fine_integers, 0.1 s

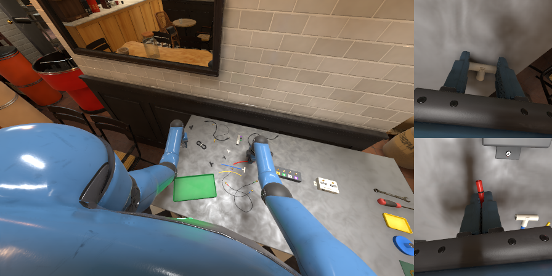R 609 -76 13, 0 0 -100, -95 -31 0, 7. L 540 404 12, 0 0 -100, -58 82 0, 41. Base. Camera 99 28 855, 55 23 -80, 38 -92 0
60865,-7605,1279,25371,-18477,1,681,53959,40448,1249,-9542,29915,-10,4083,0,0,0

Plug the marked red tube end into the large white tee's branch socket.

60872,-7552,2341,25328,-18531,-2,0,53937,40436,1860,-9531,29913,-27,3062,-1,17,0
